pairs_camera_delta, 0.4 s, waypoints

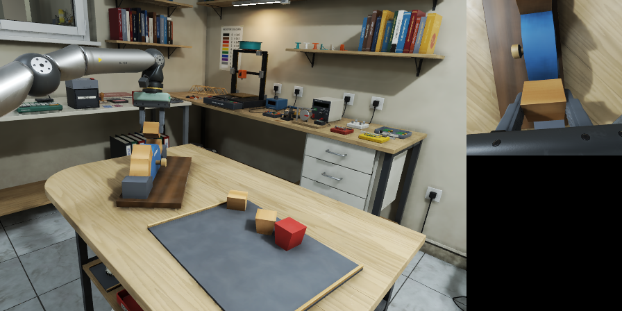R -271 -86 1021, -4 99 11, -100 -3 -5, 49. Base. Camera 406, 6 -95 -32

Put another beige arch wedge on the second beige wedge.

position x=-1 y=+8 z=+3 rotation rx=+1.0 ry=-1.3 rz=+0.5 grip=-10 | base forward=+0 left=+0 turn_left=+0.0
